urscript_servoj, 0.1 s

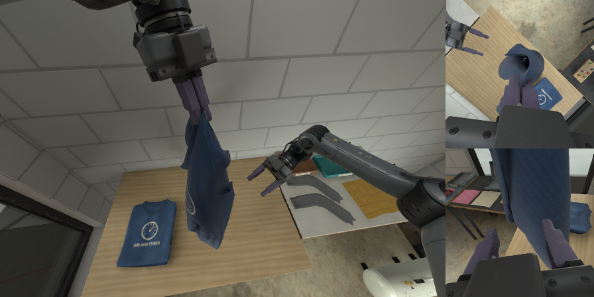R joints 85 46 -95 75 -69 68 13, 490 -174 534, -38 86 -35, 91 41 0, 64. L joints 152 -4 -141 63 -36 101 35, 468 -4 873, -30 -22 -93, -55 84 -2, 6. Torso joints 786. Base. Head -8 48. Camera 238 -11 1038, 66 -9 -74, -14 -99 0
servoj([1.4896, 0.8088, -1.6508, 1.3114, -1.2046, 1.1871, 0.2287]) # right
rq_move(82) # right
servoj([2.6479, -0.0709, -2.4624, 1.0940, -0.6297, 1.7607, 0.6053]) # left
rq_move(238) # left
set_torso([0.786])
set_base([0.000, 0.000, 0.0000])
set_head([-0.1407, 0.8394])

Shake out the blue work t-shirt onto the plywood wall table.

servoj([1.4454, 0.8579, -1.5860, 1.3816, -1.1874, 1.1441, 0.2706]) # right
servoj([2.6596, -0.0918, -2.4892, 1.0930, -0.5774, 1.7788, 0.5735]) # left
rq_move(236) # left
set_head([-0.1422, 0.8418])
